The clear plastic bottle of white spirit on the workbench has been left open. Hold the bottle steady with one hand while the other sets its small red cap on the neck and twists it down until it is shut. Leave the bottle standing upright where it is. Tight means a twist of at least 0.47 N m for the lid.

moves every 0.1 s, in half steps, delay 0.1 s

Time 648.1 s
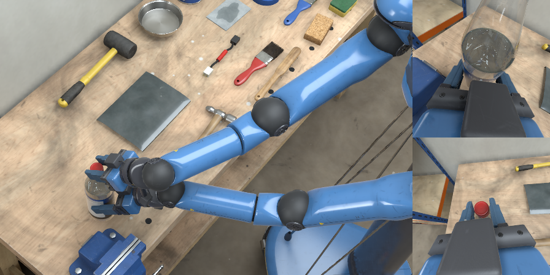C559 R459886462430560540549499587045e568849482 L460924461415550518521499598071e587882435

R500498500499496502500 L502500501
R498498499500484500500
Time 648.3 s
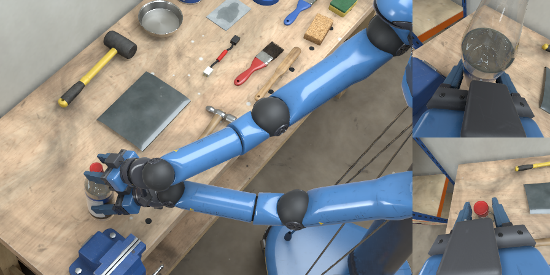C559 R459886462430560539549500587048e568849482 L460924461416551518520499598071e586881435

R500500497500472500500
R500500497500458500500
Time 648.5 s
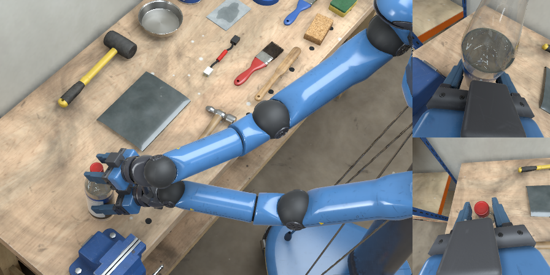C559 R459886462427560534542500591048e569854484 L460924461415550518520499598071e587881435

R498500496500440500500
R499498494500430500500
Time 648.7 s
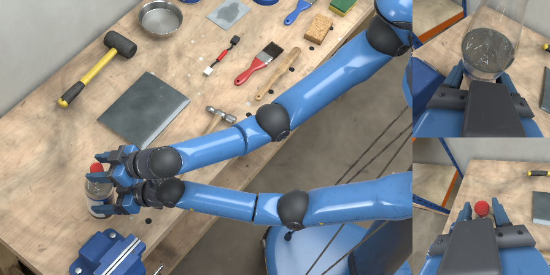C559 R459886461422560519524500597048e572864488 L460924461415550518520499598071e587881435

R500498493499428502500
R500498493499426502500
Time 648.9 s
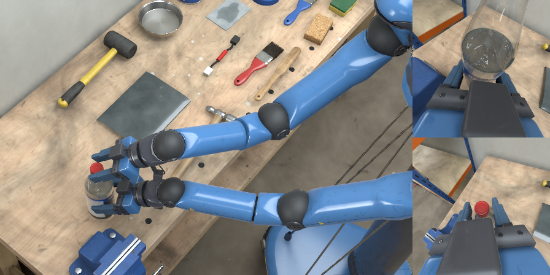C559 R459886461420560498497500600048e574872494 L460924461415550518520500598071e587881435

R502500494500424500500
R502500494500424500500
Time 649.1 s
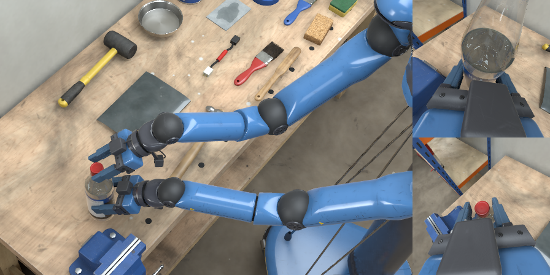C559 R459886460424560476469500595048e574877501 L460924461415550518520500598071e587881435

R503498492498424499500
R505498493498430499500
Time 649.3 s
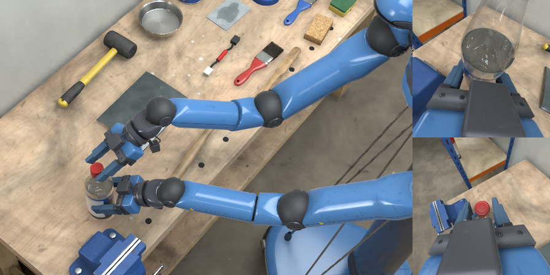C559 R459886459434560455444499583048e572876506 L460924461415550518520500598071e587882435

R504498498498442499500
R504498498500460500460
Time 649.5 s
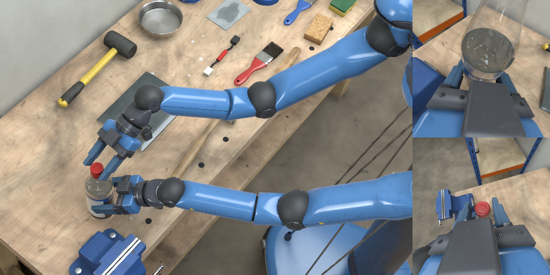C559 R460886459447560440425500566048e567872511 L460924461415550518520500598071e587882435

R503496500500480500460
R503498500498494499460
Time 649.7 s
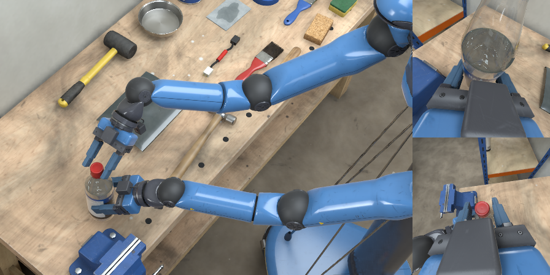C559 R460886459455560434417500556048e564867513 L460924461415550518520500598071e587882435

hold
R500500500500502500461
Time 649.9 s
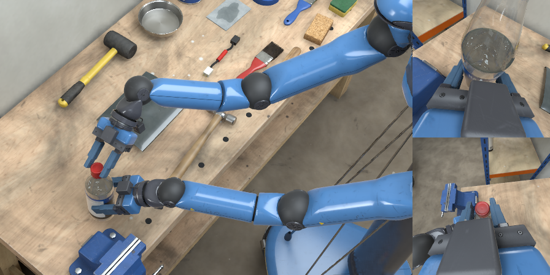C559 R460885459456559433417500555034e563866513 L460924461415550518520499598071e587882435

hold
hold
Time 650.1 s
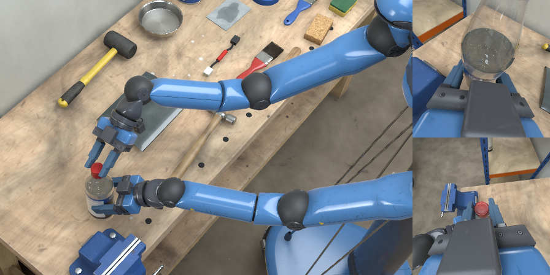C559 R460885459455559433417500556034e563866513 L460924461415550518520500598071e587882435

hold
R500502500500514500500
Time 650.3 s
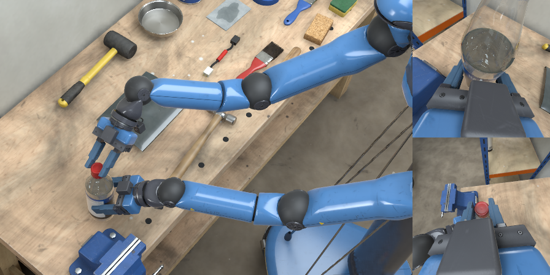C559 R460885459455559433417500556033e563866513 L460924461415550518520500598071e587882435

R499502502500530500500
R499502502502536501500
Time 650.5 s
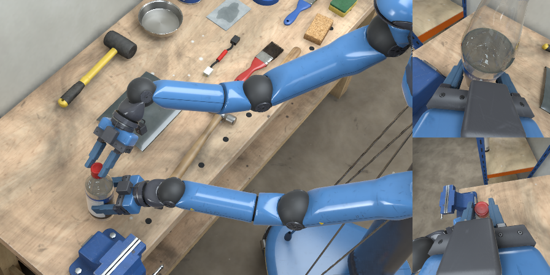C559 R460885459450559437421500562033e564868513 L460924461415550518520500598071e587882435

R497502500500534500500
R498502503500534500500
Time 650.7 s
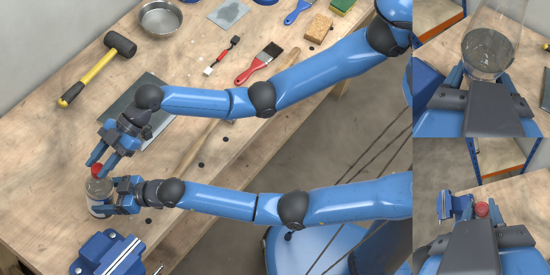C559 R460885459442559444431500572033e568872511 L460924461415550518520499598071e587882435

R498502503500536500500
R498502503500536500500
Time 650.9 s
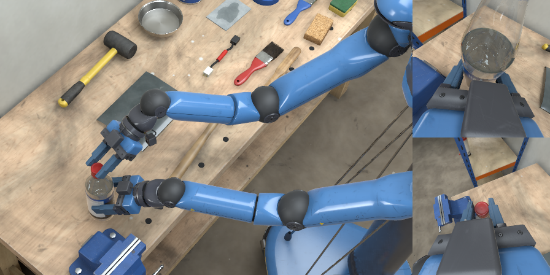C559 R459885459435559452441500580033e570875509 L460924461415550518520500598071e587882435

R498502503501536498500
R499502502501536498500
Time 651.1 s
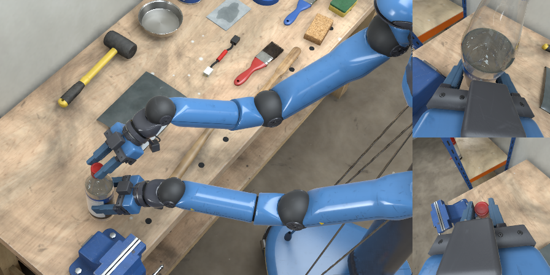C559 R459885460430559461452500588033e572876507 L460924461415550518520499598071e587882435

R500502503500536500500
R499502504500536500500
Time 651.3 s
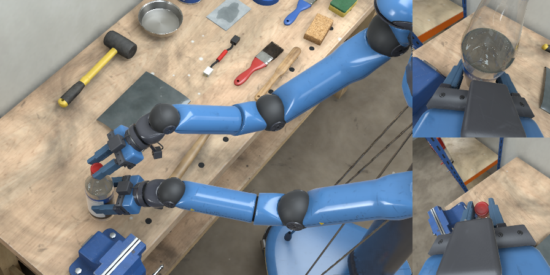C559 R459885460425560472465500594033e573877504 L460924461415550518520499598071e587882435

R499502504501534498500
R499502504501534498500
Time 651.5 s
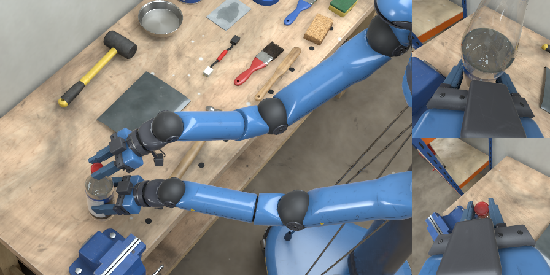C559 R459885460422560482478500598033e574877501 L460924461415550518520499598071e587882435

R500502503500536500500
R500502503500536500500
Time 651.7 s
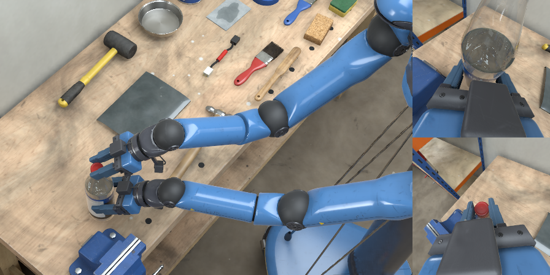C559 R459885461420560492491500600033e575875498 L460924461415550518520499598071e587882435

R500502503501536498500
R500502503501534498500
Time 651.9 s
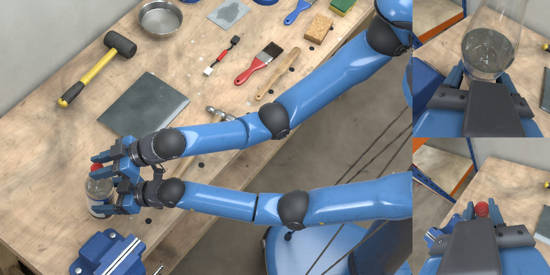C559 R459886461420559504505500600033e574873495 L460924461415550518520499598071e587882435

R502502504500534500500
R502502504500536500500
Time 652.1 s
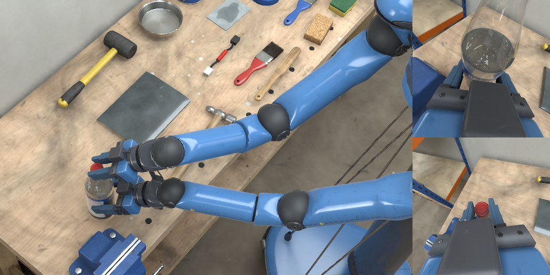C559 R459886461421560514517500598033e573870492 L460924461415550518521499598071e587882435

R502502504500538500500
R502502504500538500500
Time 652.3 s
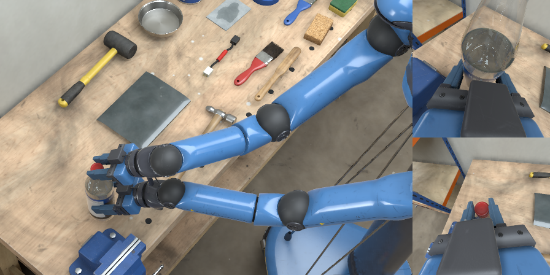C559 R459886462423559524530500595033e572865489 L460924461415550519521499598071e587882435

R502502504498536499500
R503502502498524499500
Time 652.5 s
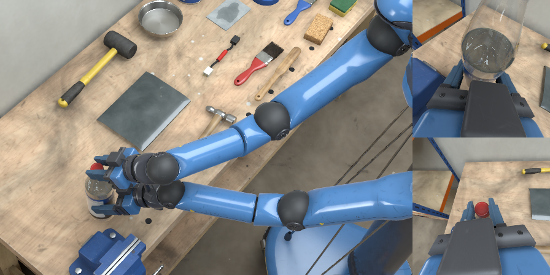C559 R459886462427559534542500591034e570859485 L460924461416550519522499598071e587881435

R503502502498512499500
hold
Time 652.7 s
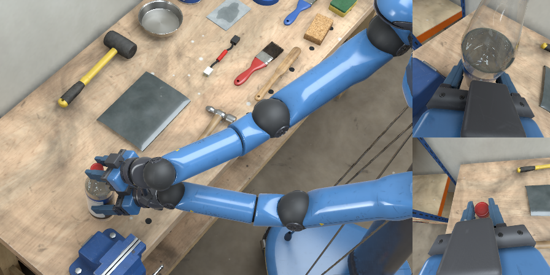C559 R459886462429559538547500588034e568852483 L460924461416550520522499598071e587881435

R499500502500498500500 L499500502500500500500
hold
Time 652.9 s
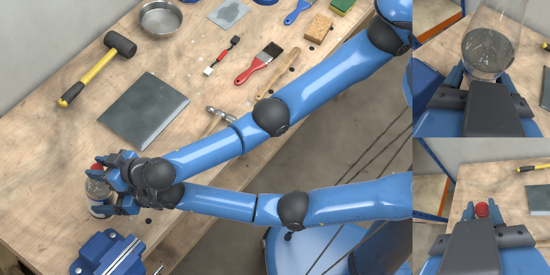C559 R459886462429559538547500588033e568851482 L460924461416550520522499597071e587881435

hold
hold
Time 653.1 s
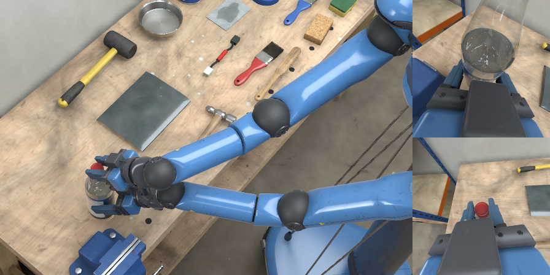C559 R459886462428559538546500589033e568852483 L460924461416550519522499598071e587882435

hold
R500500500500500500527 L500500500500500500523
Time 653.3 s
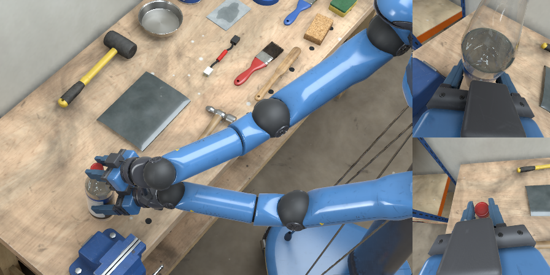C559 R459886462429559538546500589033e568852483 L460924461416550519522499598071e587881435

hold
hold
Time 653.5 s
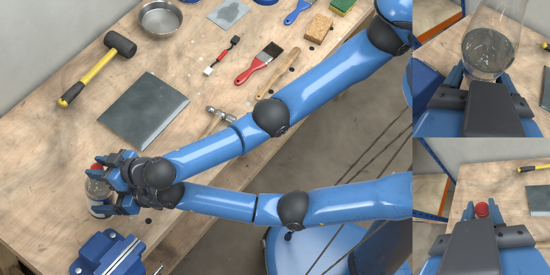C559 R459886462429559538546500589033e568852483 L460924461416550519522499598071e587882435

hold
hold
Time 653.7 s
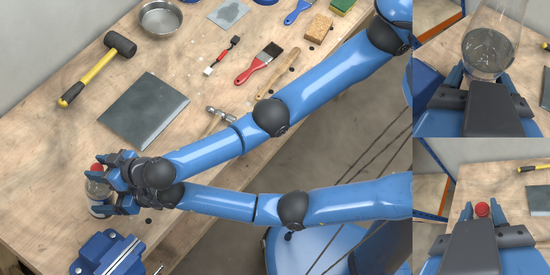C559 R459886462429559538546500589049e568852483 L460924461416550519522499598074e587882435

hold
hold
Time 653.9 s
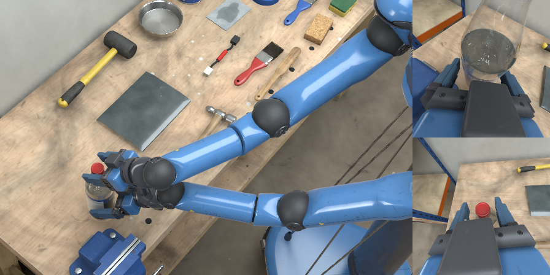C559 R459886462429559538546500589060e568852483 L460924461416550519522499598094e587882435

L502498501
R508492496500500500534 L510494500
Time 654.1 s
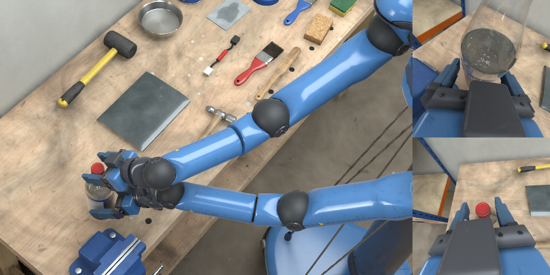C559 R459886462429559538546500589060e568852483 L460924461416550519522499598094e587882435

R523480489 L525484496
R539468479500498500500 L544474490
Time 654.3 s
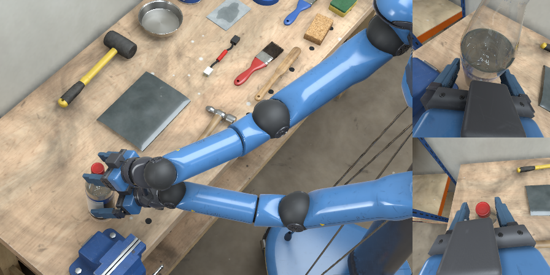C559 R460885461429559538546500589060e569852483 L461923461416550519522499598094e588883434

R554458469500494500500 L560464484
R560450464500488500500 L570458481
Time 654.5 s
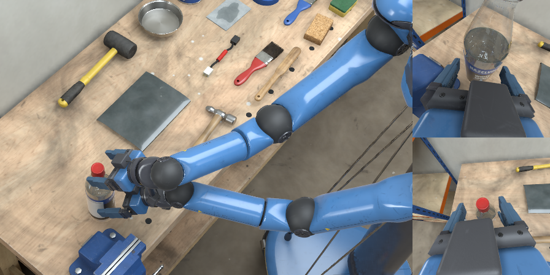C559 R464881459428559536545500589084e571857482 L467920460416550519522499598094e593888433

R560448464500480500500 L572456482
R552454468500476500500 L565460485
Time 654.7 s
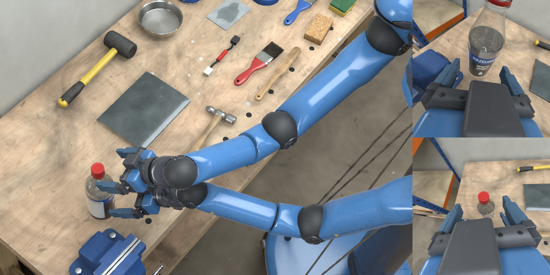C559 R471875455426559532540500592094e575863481 L475915458416550519522499598094e600894432

R543464474500478500500 L553468488
R531474480500482500500 L539476491
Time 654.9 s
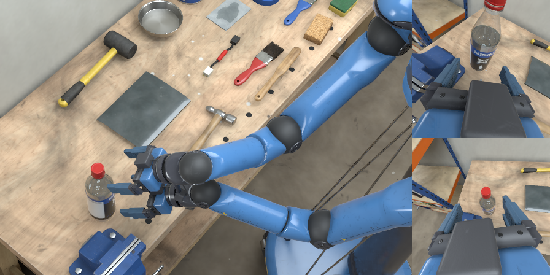C559 R477870451423559525531500595094e579868481 L482911456416550519522499598094e607898430

R520482485500488500500 L526484494
R513488489502492501500 L515490496
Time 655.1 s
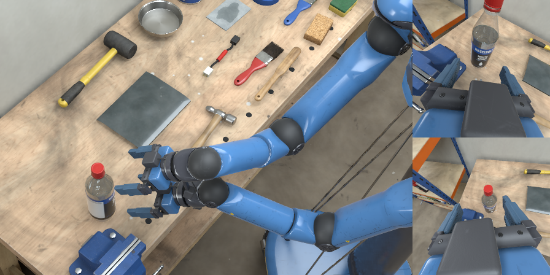C559 R480867450422559520525500597094e581871481 L486909455416550519522499598094e610901430

hold
R501498498500500500500
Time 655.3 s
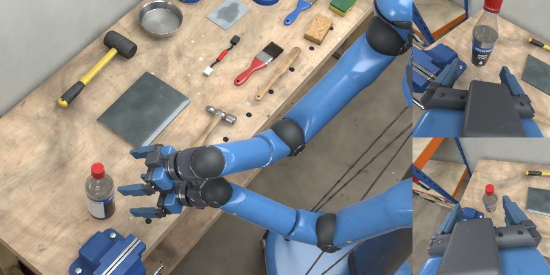C559 R481866448421559518522500597094e582872481 L487908455416550519522499598094e612901429

hold
hold
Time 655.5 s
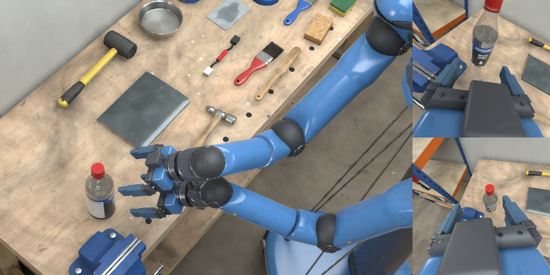C559 R481866448421559518523500597094e582872481 L487908455416550520522499598094e612901429

hold
hold
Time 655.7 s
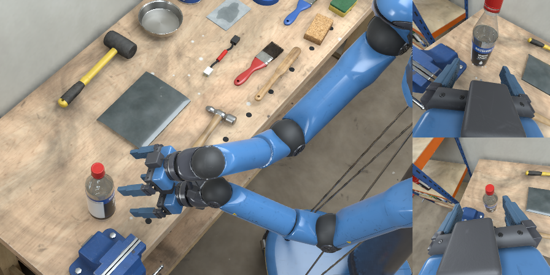C559 R481866448421559518523500597094e582871481 L487908455416550520522499598094e612901429

hold
hold
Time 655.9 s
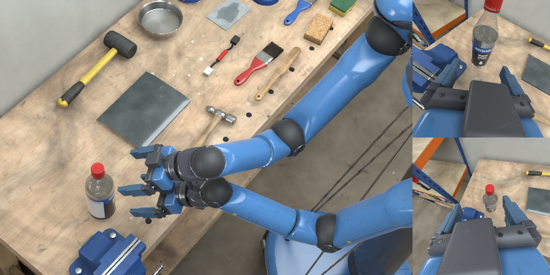C559 R481866448421559518523500597094e582871481 L487908455416550520522499598094e612901429

hold
hold
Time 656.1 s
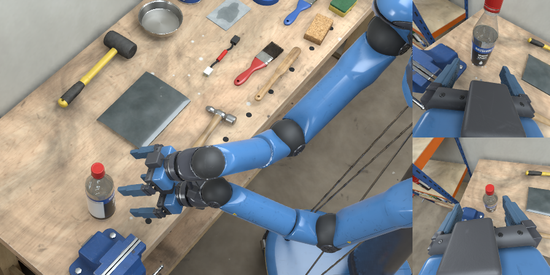C559 R481866448421559518523500597094e582871481 L487908455416550520522499598094e612901429

hold
hold
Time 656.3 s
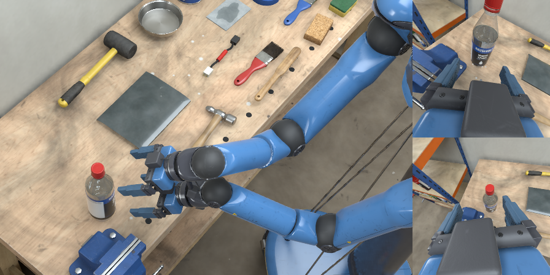C559 R481866448421559518523500597094e582871481 L487908455416550520522499598094e612901429

done
